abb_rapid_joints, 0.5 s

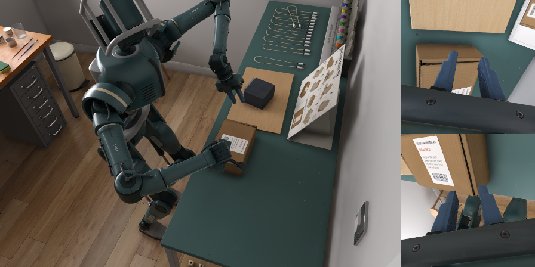R joints 77 51 -79 98 -69 75 -139, 448 -141 161, -15 54 -83, -2 -84 -54, 30. L joints 118 48 -126 132 -114 63 -1, 421 179 163, 44 -1 -90, 90 -1 44, 30. Torso joints 398. Base. Camera 697 -909 1220, -26 61 -75, 94 34 -5
T_ROB_R: MoveAbsJ [76.7,50.6,-79.3,97.8,-68.5,74.7,-138.9], vmax, fine, tool0;
T_ROB_R: g_MoveTo 30.0;
T_ROB_L: MoveAbsJ [117.9,47.6,-126.3,131.9,-113.9,63.2,-1.0], vmax, fine, tool0;
T_ROB_L: g_MoveTo 30.0;
Set_torso [398.2];
Set_base [0.0,0.0,0.0];

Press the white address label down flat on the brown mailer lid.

T_ROB_R: MoveAbsJ [77.3,55.8,-78.1,99.7,-66.2,77.5,-141.3], vmax, fine, tool0;
T_ROB_L: MoveAbsJ [118.6,56.0,-123.2,127.4,-102.3,66.0,-18.1], vmax, fine, tool0;
Set_base [0.0,-0.1,0.0];
